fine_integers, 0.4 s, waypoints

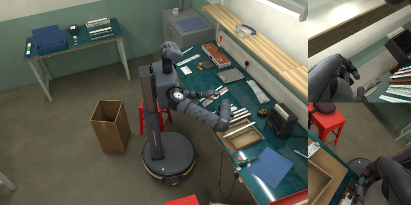R 376 -197 776, 9 4 -99, -93 -34 -10, 0, tips 17 39 107, 19 53 108, 7 44 68, -9 41 61, -21 40 55. L 476 48 840, 82 -23 -53, -51 14 -85, 8, tips 17 -31 107, 18 -63 108, 7 -44 74, -10 -40 66, -21 -39 59. Base. Camera -104 -1379 2293, 1 72 -70, 99 -11 -10
37550,-19659,77596,-25038,17516,-850,0,1739,3880,10676,1886,5327,10806,657,4374,6850,-947,4112,6110,-2120,4030,5513,47599,4828,84029,-14061,18551,-10270,757,1699,-3056,10686,1777,-6259,10763,656,-4367,7407,-1017,-4020,6596,-2126,-3929,5928,0,0,0

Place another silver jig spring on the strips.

37580,-19664,78921,-25038,17515,-860,0,1766,4069,10628,1885,5081,10678,647,4372,6898,-955,4128,6099,-2091,4029,5499,47611,4799,84032,-14079,18557,-10243,776,1703,-2983,10685,1790,-6116,10780,653,-4378,7428,-1027,-4050,6534,-2166,-3923,5925,4,1,-6
